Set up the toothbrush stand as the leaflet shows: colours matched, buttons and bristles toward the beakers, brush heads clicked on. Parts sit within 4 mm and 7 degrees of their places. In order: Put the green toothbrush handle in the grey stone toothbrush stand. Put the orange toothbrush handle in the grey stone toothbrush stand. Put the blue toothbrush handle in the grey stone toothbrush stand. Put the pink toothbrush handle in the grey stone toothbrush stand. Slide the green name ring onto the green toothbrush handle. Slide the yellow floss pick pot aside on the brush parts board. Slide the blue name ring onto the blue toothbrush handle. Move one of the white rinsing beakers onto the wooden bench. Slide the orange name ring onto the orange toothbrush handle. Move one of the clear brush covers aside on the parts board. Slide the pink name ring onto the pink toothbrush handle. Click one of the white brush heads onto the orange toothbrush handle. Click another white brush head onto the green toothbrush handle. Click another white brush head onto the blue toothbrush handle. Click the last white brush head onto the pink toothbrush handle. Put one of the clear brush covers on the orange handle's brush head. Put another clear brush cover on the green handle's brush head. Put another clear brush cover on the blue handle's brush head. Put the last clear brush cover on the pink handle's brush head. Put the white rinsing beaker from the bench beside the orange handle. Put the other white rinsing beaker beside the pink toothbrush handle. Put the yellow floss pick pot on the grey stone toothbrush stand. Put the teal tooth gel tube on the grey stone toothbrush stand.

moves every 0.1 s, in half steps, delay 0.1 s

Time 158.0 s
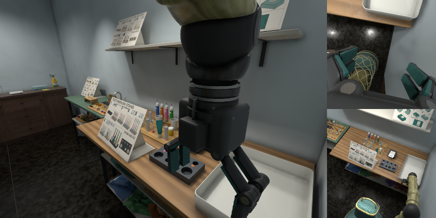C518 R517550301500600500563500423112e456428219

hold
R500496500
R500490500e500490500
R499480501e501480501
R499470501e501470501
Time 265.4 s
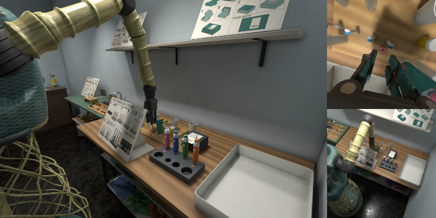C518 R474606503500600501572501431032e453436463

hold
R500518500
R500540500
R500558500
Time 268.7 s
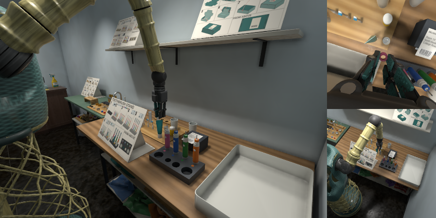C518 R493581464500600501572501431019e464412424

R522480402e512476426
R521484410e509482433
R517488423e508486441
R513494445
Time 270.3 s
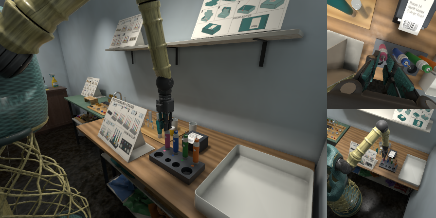C518 R500587437500600500572501431019e472415410

hold
hold
R500502500500498500512
hold
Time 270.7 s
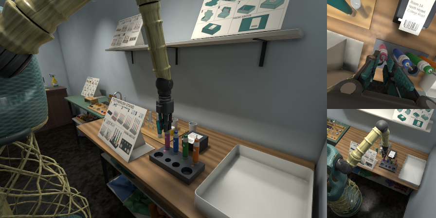C518 R500588437500600501573500431019e472415410

R498502501500500500500
hold
R497494499
R497474499
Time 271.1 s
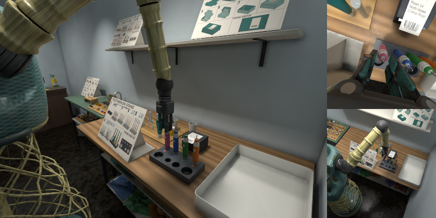C518 R500588437500600501573501431032e472415410

R498454501
R496452512
R491460528500502500495
R488478560
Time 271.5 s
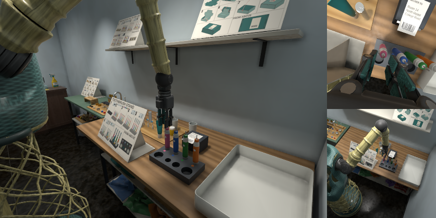C518 R499578440500600501572501431027e467409408

R483496587
R482510600
R483516602
R485522598
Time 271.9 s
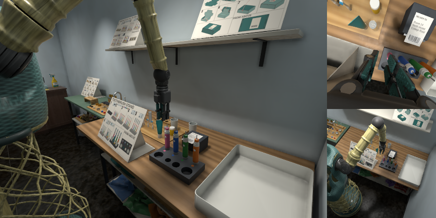C518 R495580460500600500572500431026e464411423

R485524598
R486526600
R486526600
R485526598
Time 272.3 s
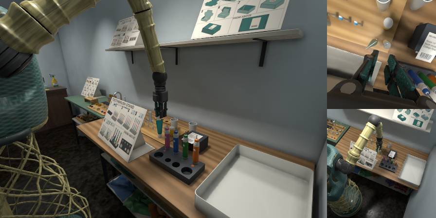C518 R492585482500600500572500431026e461419439

R487530597502502499500
R487544590
R486556582
R489562568e503564549
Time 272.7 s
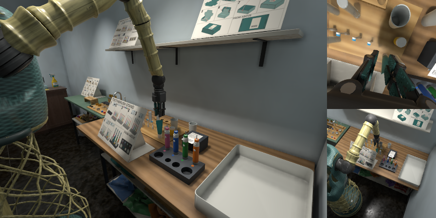C518 R489593500500600500571500430026e458431454

R492558555
R493544536
R496526522
R498510511
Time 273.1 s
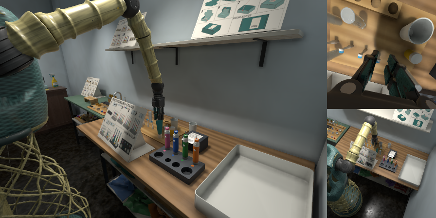C518 R487605511500600500571500430026e458441461

hold
hold
hold
R500526500
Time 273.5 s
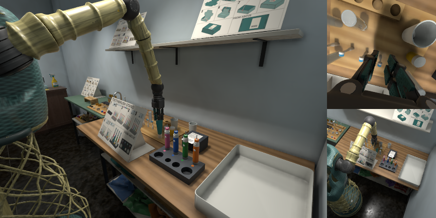C518 R487605512500600501571501430026e458441461

R500552500
R500562500
R500558500
R497544499
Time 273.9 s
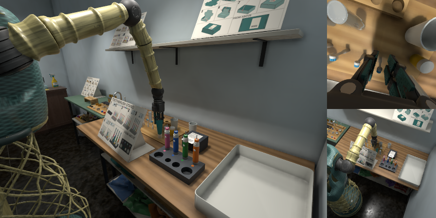C518 R487618511500600500571501430026e460452465

R498526501
R498512501
hold
hold
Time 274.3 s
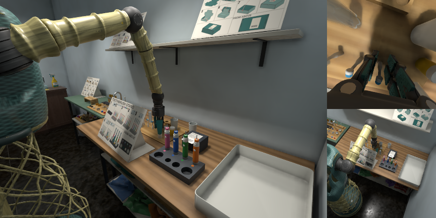C518 R487621512500600501571501430026e460455466

R499498498500500500474
hold
hold
hold
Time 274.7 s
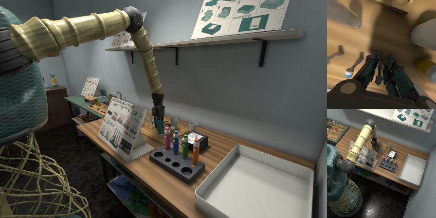C518 R487621511500600501571501430012e460455466

hold
hold
R500476500
R502452499
R513446486
